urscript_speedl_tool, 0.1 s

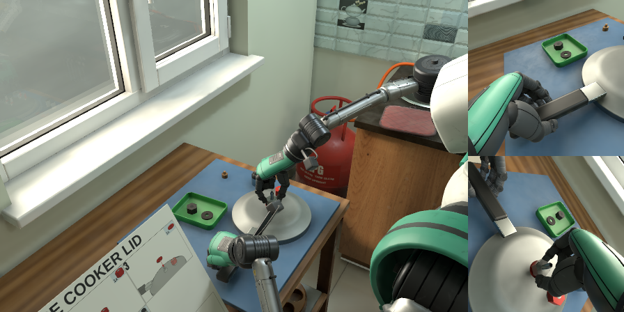R 76 743 896, 2 100 0, -100 2 3, 11, tips 13 27 124, 15 62 125, 6 44 65, -10 41 57, -22 41 52. L -15 774 725, 19 91 36, 84 4 -54, 26, tips 15 -25 124, 21 -66 125, 5 -66 125, -12 -64 121, -27 -63 109. Base. Camera 819, -1 56 83, 100 3 0

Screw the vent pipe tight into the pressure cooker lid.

speedl(in_tool([-0.001, 0.005, 0.000, -0.01, 0.01, 1.88]), a=5) # right
rq_move(255) # right
set_thumb([0.000, 0.000, 0.000]) # right
set_index([0.000, 0.000, 0.000]) # right
set_middle([0.000, 0.000, 0.000]) # right
set_ring([0.000, 0.000, 0.000]) # right
set_little([0.000, 0.000, 0.000]) # right
speedl(in_tool([0.000, 0.000, 0.000, 0.00, 0.00, 0.00]), a=5) # left
rq_move(226) # left
set_thumb([0.000, 0.000, 0.000]) # left
set_index([-0.003, -0.002, 0.011]) # left
set_middle([0.000, 0.000, 0.000]) # left
set_ring([0.000, 0.000, 0.000]) # left
set_little([0.000, 0.000, 0.000]) # left
set_base([0.000, 0.000, 0.00])
